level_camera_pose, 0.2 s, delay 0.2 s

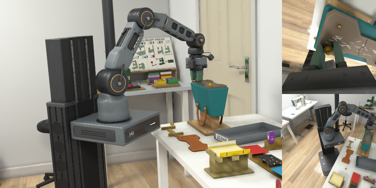R 264 301 2006, 1 100 0, 70 -1 -71, 25. Base. Camera 543, -1 18 98, 100 6 0
R566575752501600500570499429025 B500500500

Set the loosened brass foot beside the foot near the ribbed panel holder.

R566575752501600500570499429000
